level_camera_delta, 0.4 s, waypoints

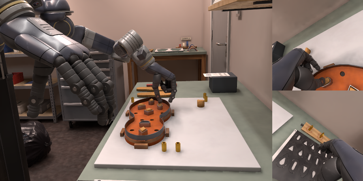R -104 117 365, 0 100 0, 98 0 -20, 96, tips 15 -12 123, 21 106 124, 4 106 125, -13 107 122, -28 104 102. L 90 268 910, -1 100 -5, -100 -1 -7, 11, tips 16 -29 125, 15 -65 126, 6 -44 74, -10 -41 66, -21 -39 60. Base. Camera 331, -1 24 97, 100 6 0

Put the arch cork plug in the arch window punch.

R499499500500500500500 L546489515502460499503t500502500i500498500m500500500r500500499l500500500 B500500500
